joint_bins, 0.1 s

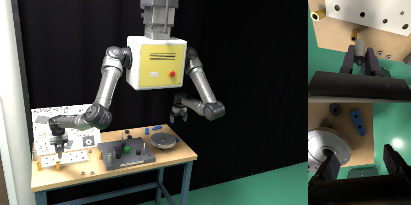R joints -46 12 0 136 9 -90 9, 120 -271 163, 0 0 -100, 0 -100 0, 94. L joints -54 20 40 106 45 -71 -28, 25 556 125, 0 1 -100, 4 -100 -1, 23. Torso joints 619. Base. Camera -1325 610 945, 84 -40 -37, -40 -91 7

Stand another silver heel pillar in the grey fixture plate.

128 128 128 128 128 128 128 255 129 122 121 141 117 123 139 1 128 128 128 128
